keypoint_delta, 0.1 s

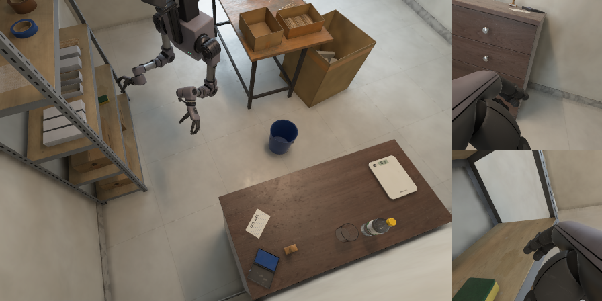R -854 1480 1327, -75 57 -34, -45 -5 89, 89, tips 15 -5 124, 25 99 126, 5 99 125, -11 40 66, -27 38 60. L -268 1328 845, -51 70 -49, -73 -5 68, 96, tips 15 12 123, 26 -105 124, 5 -106 125, -16 -106 122, -40 -102 103. Base. Camera 2093, -1 89 45, 100 1 0

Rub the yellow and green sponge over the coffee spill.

done
